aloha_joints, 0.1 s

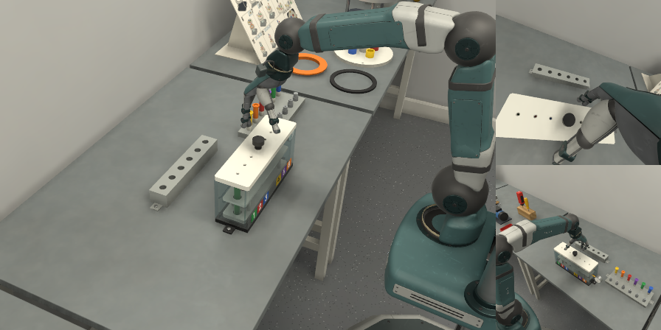R joints -3 4 104 54 28, 523 50 209, -26 27 -93, 87 -34 -35, 96, tips 16 -12 123, 24 103 125, 6 105 125. Torso joints 472. Base. Camera 24 1015 938, 38 -69 -62, -87 -49 2
[-0.044, 0.074, 1.806, 0.937, 0.493, 1.00, 0.016, -0.012, 0.123, 0.024, 0.103, 0.125, 0.006, 0.105, 0.125, 0.472, 0.000, 0.000, 0.000]

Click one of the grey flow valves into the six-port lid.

[-0.037, 0.078, 1.802, 0.937, 0.487, 0.93, 0.015, 0.000, 0.124, 0.024, 0.097, 0.125, 0.006, 0.096, 0.125, 0.472, 0.000, 0.000, -0.001]
